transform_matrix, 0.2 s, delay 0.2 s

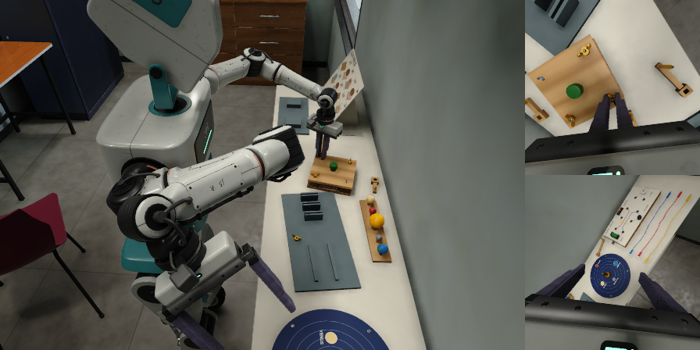R 310 -465 403, 56 -15 -82, -78 -42 -46, 128. L 487 428 58, 1 0 -100, -85 53 -1, 14. Base. Camera 351 -745 986, -6 74 -67, 100 8 -1
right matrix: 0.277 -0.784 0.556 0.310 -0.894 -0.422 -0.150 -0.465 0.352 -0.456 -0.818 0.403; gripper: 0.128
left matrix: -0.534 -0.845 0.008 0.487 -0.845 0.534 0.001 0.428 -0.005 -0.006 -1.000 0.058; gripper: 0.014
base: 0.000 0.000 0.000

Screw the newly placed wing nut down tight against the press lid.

right matrix: 0.277 -0.785 0.555 0.312 -0.894 -0.422 -0.151 -0.464 0.352 -0.454 -0.818 0.403
left matrix: -0.640 -0.768 -0.001 0.487 -0.768 0.640 0.000 0.429 0.001 0.001 -1.000 0.048; gripper: 0.007
